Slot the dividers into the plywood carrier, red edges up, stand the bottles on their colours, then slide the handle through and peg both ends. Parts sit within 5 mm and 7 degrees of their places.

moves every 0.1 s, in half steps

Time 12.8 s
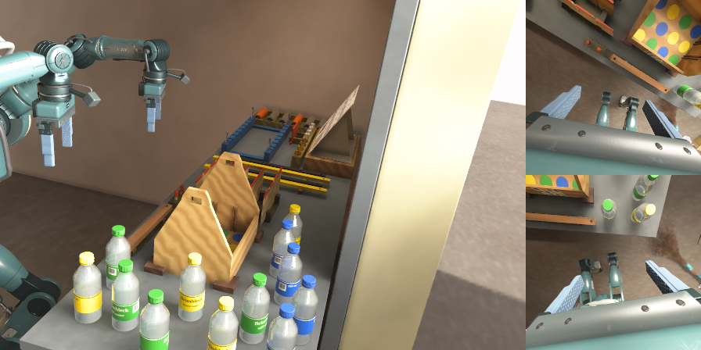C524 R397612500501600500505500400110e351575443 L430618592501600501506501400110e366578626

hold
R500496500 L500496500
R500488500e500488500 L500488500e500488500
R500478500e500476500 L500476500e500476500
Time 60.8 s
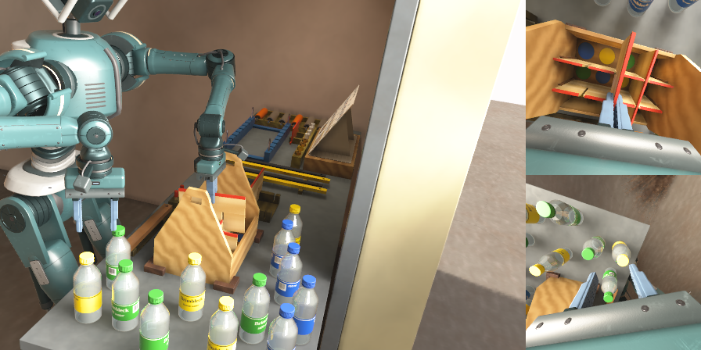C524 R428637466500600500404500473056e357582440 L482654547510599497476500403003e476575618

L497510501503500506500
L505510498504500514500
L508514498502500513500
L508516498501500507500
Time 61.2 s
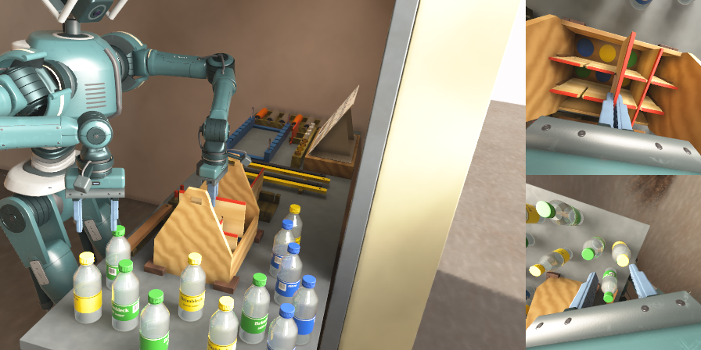C524 R428637466500600500404500473056e357582440 L482656547504600499476500403003e476578617

L505510498501500503500
hold
L500500500500500500500
L500500500
L500502500
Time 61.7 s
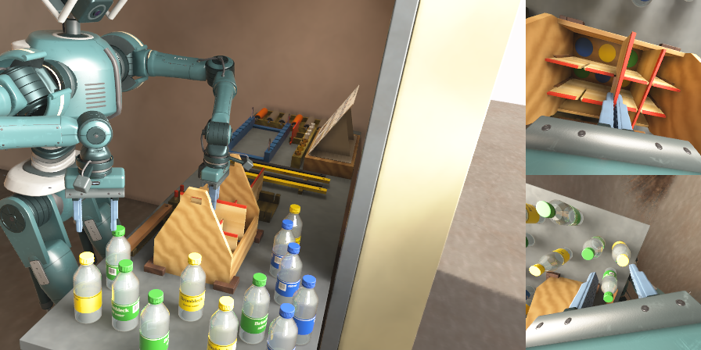C524 R428637466500600500404500473056e357582440 L483658547502600500476500403003e476579617

L500518500
L500536500
L500550500
L500556500
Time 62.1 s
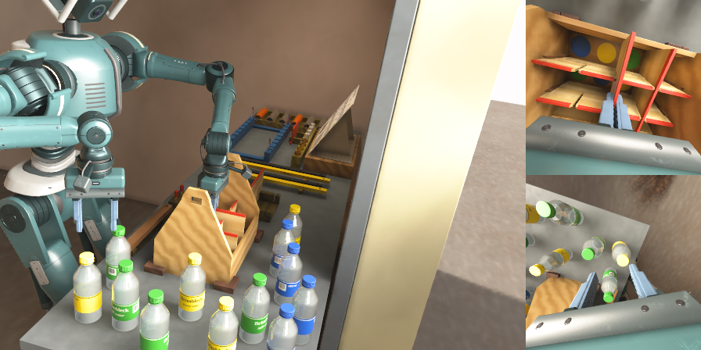C524 R428637466500600500404500473056e357582440 L483667547502600500476500403003e476583616

L500546500
L500528500
L500512500
L500504500
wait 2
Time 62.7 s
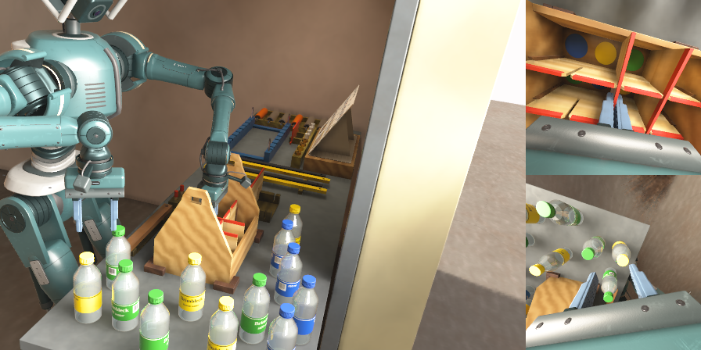C524 R428637466500600500404500473056e357582440 L483672547502600500476500403003e475587614

L500502500500500500529
hold
hold
hold
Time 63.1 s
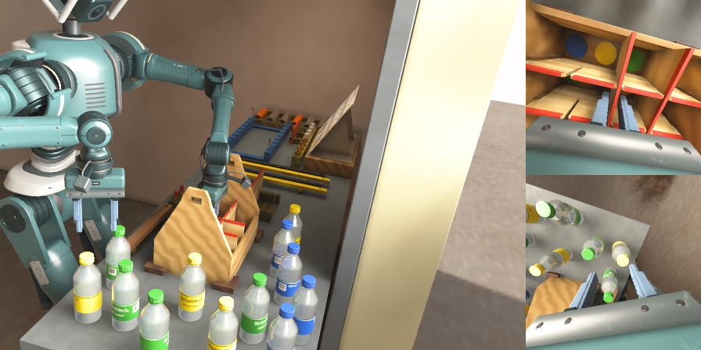C524 R428637466500600500404500473056e357582440 L483672547502600500476500403022e475587614

hold
hold
L500492500
L500478500
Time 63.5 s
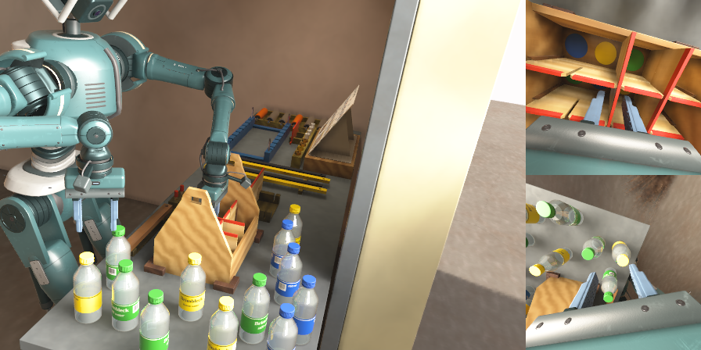C524 R428637466500600500404500473056e357582440 L483672547502600500476500403032e475587614

L504454500500498500500e503466504
L506430501500494500500
L514418508500486500500
L524418515500474500500
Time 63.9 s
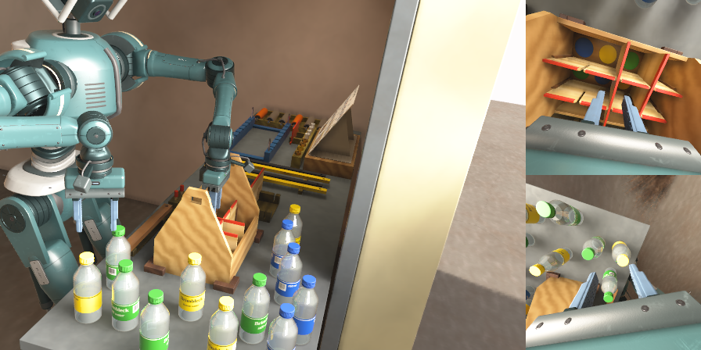C524 R428637466500600500404500473056e357582440 L485658547502600500481500402032e476578617

L539428525500464500500
L551438532500462500500
L560450536502462501500
L565462539500462500500
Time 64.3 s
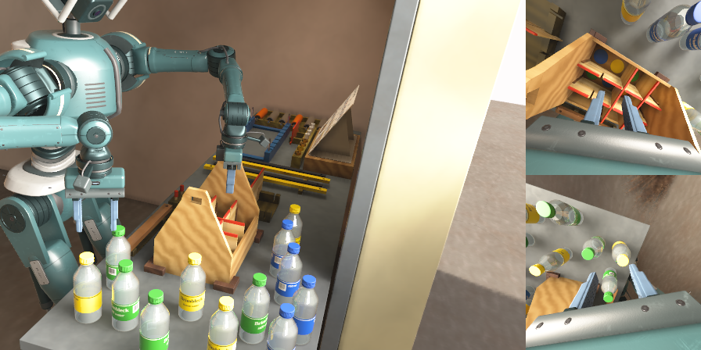C524 R428637466500600500404500473056e357582440 L495644554502600500508500400032e476572623

L569472546500462500500
L567478554500464500500
L560486561500464500500
L552496568500462500500
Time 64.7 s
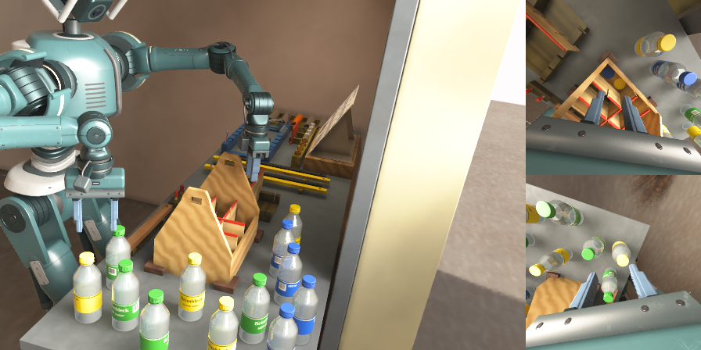C524 R428637466500600500404500473056e357582440 L509639565502600500535499406032e476570630

L542506574500462500500
L533514579500464500500e494496549
L523520580500464500500e492498554
L513524582500462500500
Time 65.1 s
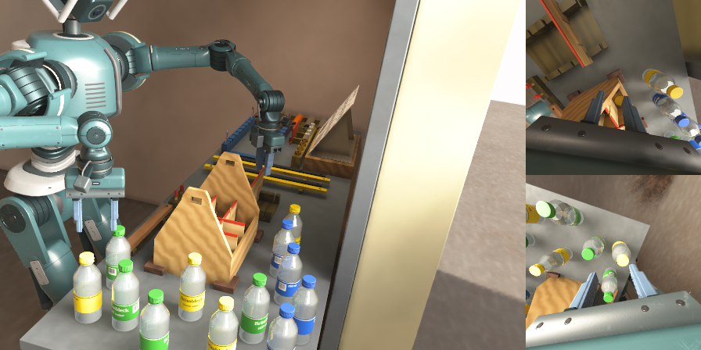C524 R428637466500600500404500473056e357582440 L516642582501600500560499420032e474570641

L506532582500462500500
L501536580500464500500
L496538580502464501500
L493540578502462501500
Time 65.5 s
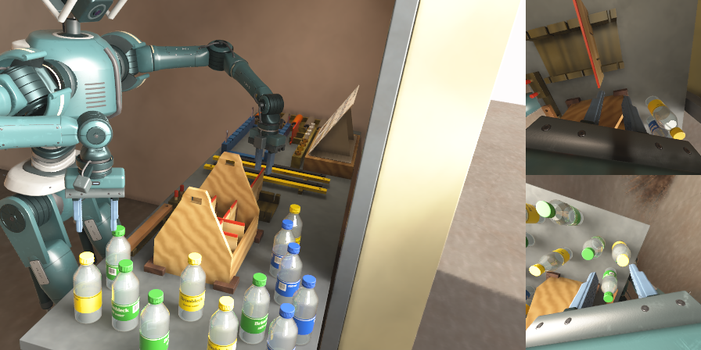C524 R428637466500600500404500473056e357582440 L516649599501600500580499440032e471573655

L491538577500462500500
L491538577500464500500
L492536570500468500500
L494532558500472500500
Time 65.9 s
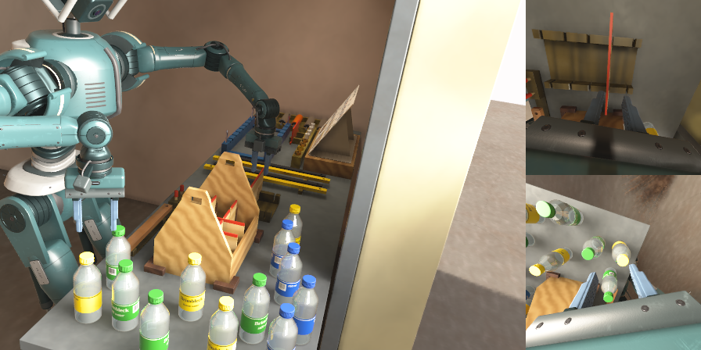C524 R428637466500600500404500473056e357582440 L515657615501600500593499464032e466576666

L496522546500478500500
L498514529501486498500
L499508515
L499502506500498500500e501492498
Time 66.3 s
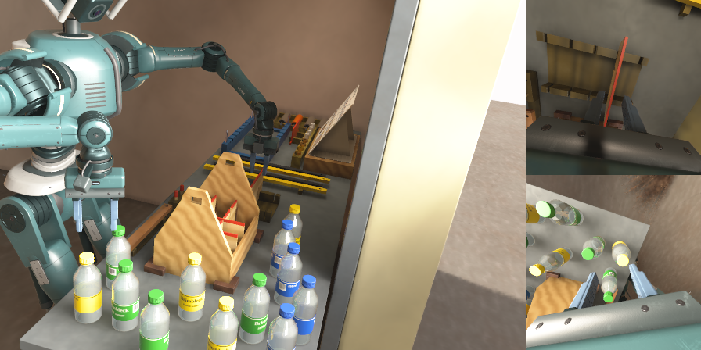C524 R428637466500600500404500473056e357582440 L514661622502600500597498475032e464578670

Le501494498
hold
hold
hold
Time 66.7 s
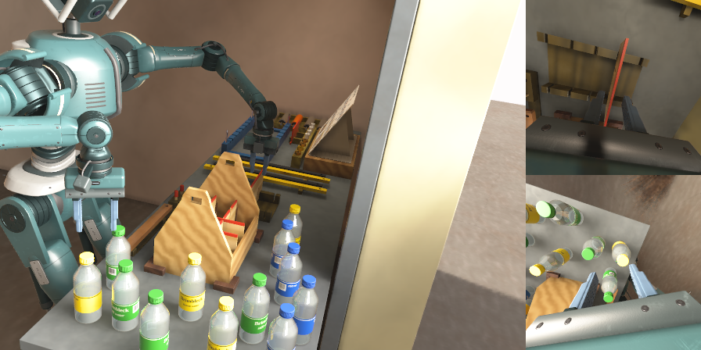C524 R428637466500600500404500473056e357582440 L514661622501600500597499475032e464577670

L500510500
L500520500
L500536500
L498546499
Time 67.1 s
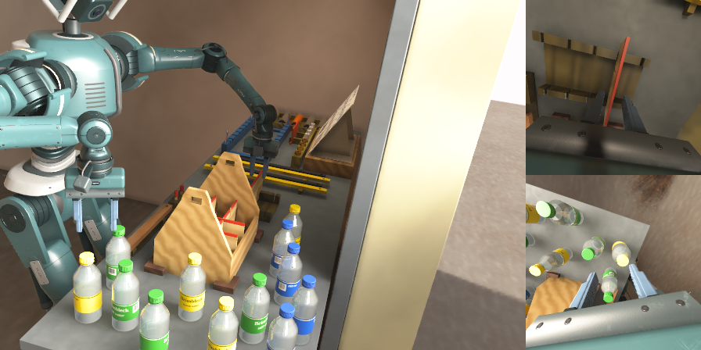C524 R428637466500600500404500473056e357582440 L514664622501600500597499475032e464579669

L498542499
L501526498
L503512499500500500500
L500504500
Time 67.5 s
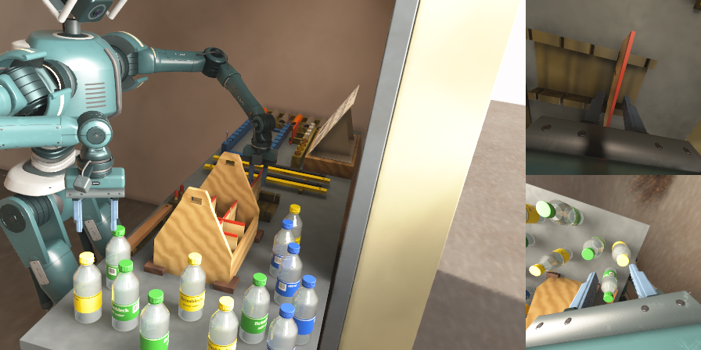C524 R428637466500600500404500473056e357582440 L514672622501600500597499475032e465582667

hold
hold
L500500500500500500468
hold
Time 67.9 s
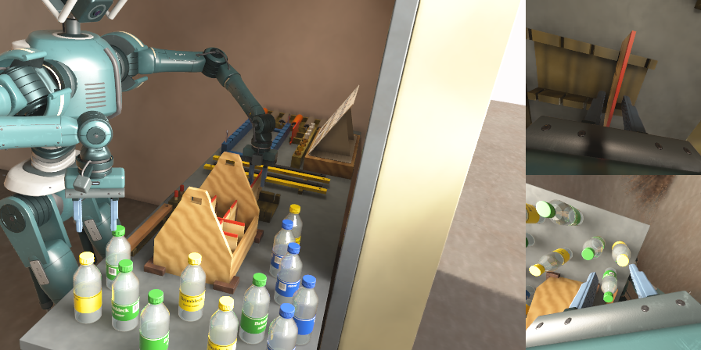C524 R428637466500600500404500473056e357582440 L514672622501600500597499475026e465582667

hold
hold
hold
hold
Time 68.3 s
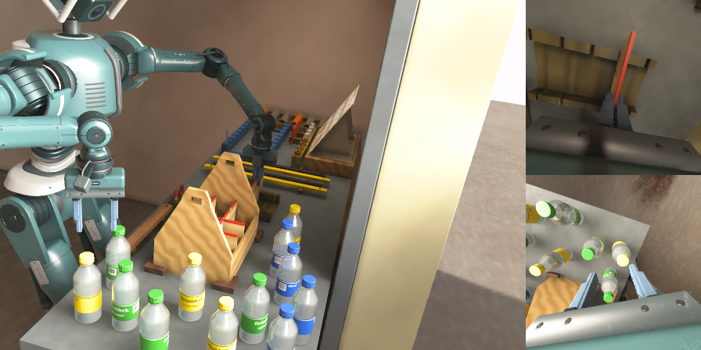C524 R428637466500600500404500473056e357582440 L514672622501600500597499475003e465582667

L500496500
L500486500
L502468501
L502442501500504500500
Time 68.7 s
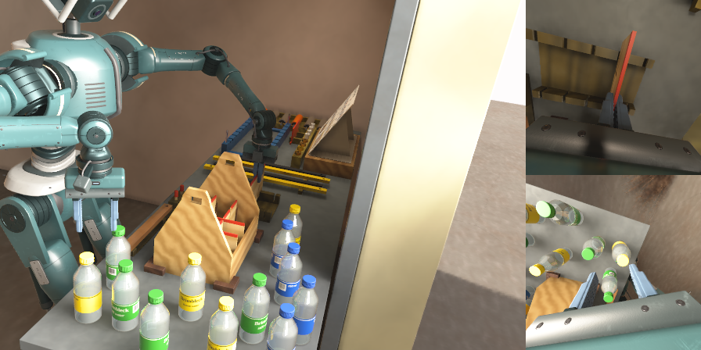C524 R428637466500600500404500473056e357582440 L514667622501600500597499475003e465581668

L501420498500510500500
L505406491501522498500e491454509
L508404484503532499500
L515408472504538500500
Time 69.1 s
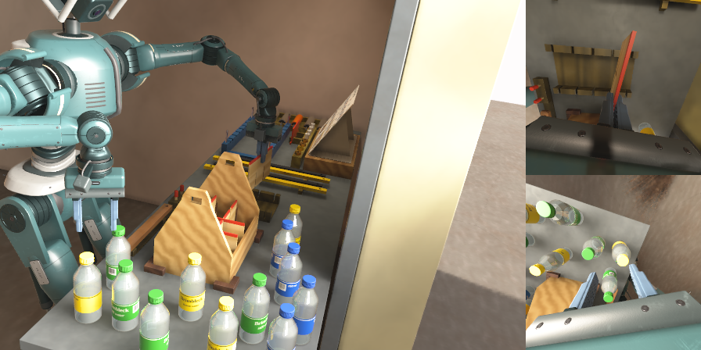C524 R428637466500600500404500473056e357582440 L515647620502600501590499457003e463572670

L521414461502538501500
L526420451502536501500
L531428442503536499500
L535438430502538496500
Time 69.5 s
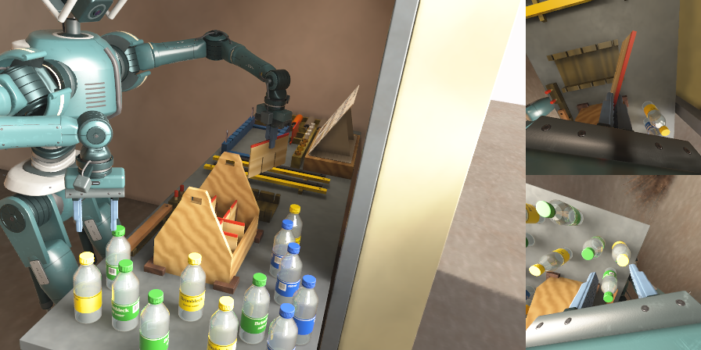C524 R428637466500600500404500473056e357582440 L521630609503600503575500434003e467566661

L538448425501538498500
L534456419501538498500
L527462415501536498500
L512470409501536498500
